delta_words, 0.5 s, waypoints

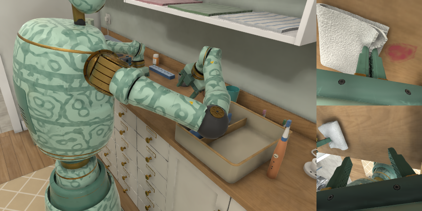R 125 452 920, -32 85 42, 51 53 -67, 70. L -73 569 1177, 11 98 -13, -65 17 74, 4. Base. Camera 600, 2 49 87, 100 -3 0

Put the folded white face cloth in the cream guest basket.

R right 0 L left 12 up 11 away 14 tipaway 0 open 36 B500500500
